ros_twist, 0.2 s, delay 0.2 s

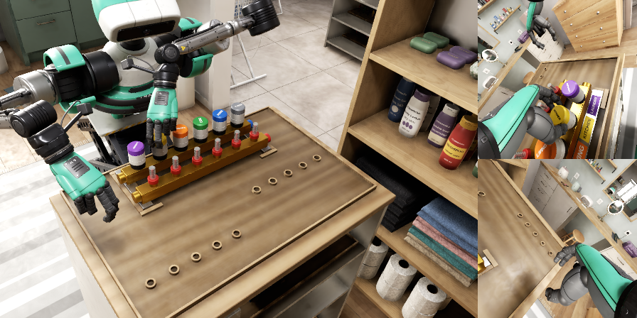R 579 -329 1022, 0 0 -100, 94 35 0, 55, tips 14 12 124, 24 81 125, 6 81 125, -10 40 66, -22 39 60. L 400 -88 985, 1 -1 -100, -78 63 -1, 34, tips 15 -22 124, 25 -71 125, 4 -71 124, -10 -43 56, -22 -42 50. Base. Camera 1216 -487 1707, -57 49 -66, 60 80 6

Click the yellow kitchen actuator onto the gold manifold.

right_twist: {linear: {x: 0.000, y: 0.000, z: 0.000}, angular: {x: 0.00, y: 0.00, z: 0.00}}
right_gripper: {position: 0.055}
right_thumb: {thumb_x: 0.000, thumb_y: 0.000, thumb_z: 0.000}
right_index: {index_x: 0.000, index_y: 0.000, index_z: 0.000}
right_middle: {middle_x: 0.000, middle_y: 0.000, middle_z: 0.000}
right_ring: {ring_x: 0.000, ring_y: 0.000, ring_z: 0.000}
right_little: {little_x: 0.000, little_y: 0.000, little_z: 0.000}
left_twist: {linear: {x: -0.001, y: -0.001, z: 0.020}, angular: {x: 0.00, y: 0.00, z: 0.00}}
left_gripper: {position: 0.019}
left_thumb: {thumb_x: 0.000, thumb_y: 0.000, thumb_z: 0.000}
left_index: {index_x: 0.000, index_y: 0.000, index_z: 0.000}
left_middle: {middle_x: 0.000, middle_y: 0.000, middle_z: 0.000}
left_ring: {ring_x: 0.000, ring_y: 0.000, ring_z: 0.000}
left_little: {little_x: 0.000, little_y: 0.000, little_z: 0.000}
cmd_vel: {linear: {x: 0.000, y: 0.000}, angular: {z: 0.00}}
